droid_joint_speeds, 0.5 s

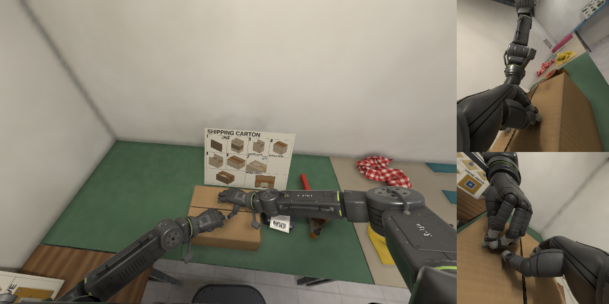R joints 55 34 -106 92 -15 -4 77, 426 13 922, 8 35 -93, 41 84 35, 33, tips 63 26 91, 18 71 105, 4 71 105, -11 63 102, -23 65 92. L joints -4 35 -41 110 55 -26 -38, 348 33 929, 20 -35 -91, -44 80 -41, 0, tips 12 -48 99, 17 -37 103, 4 -40 104, -11 -42 102, -23 -44 92. Torso joints 917. Base. Camera 128 2 1586, 66 1 -75, 2 -100 0

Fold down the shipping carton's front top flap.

[0.00, 0.00, 0.00, 0.00, 0.01, -0.01, 0.00, 0.64, 0.000, 0.000, 0.000, 0.000, 0.000, 0.000, -0.002, -0.010, 0.000, 0.000, 0.000, 0.000, 0.000, 0.000, 0.000, 0.00, 0.00, 0.00, 0.00, 0.00, 0.00, 0.00, 1.00, 0.000, 0.000, 0.000, 0.000, 0.000, 0.000, 0.000, 0.000, 0.000, 0.000, 0.000, 0.000, 0.000, 0.000, 0.000, 0.000, 0.000, 0.000, 0.000]
